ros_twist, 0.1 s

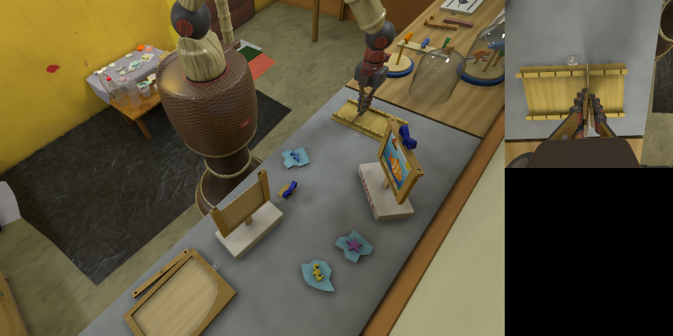R 560 289 847, 0 0 -100, -100 3 0, 1. Base. Camera 853 -519 1577, -48 38 -79, 74 66 -13

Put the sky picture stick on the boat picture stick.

twist: {linear: {x: -0.004, y: -0.030, z: 0.162}, angular: {x: 0.00, y: 0.00, z: 0.00}}
gripper: {position: 0.000}
cmd_vel: {linear: {x: 0.000, y: 0.000}, angular: {z: 0.00}}
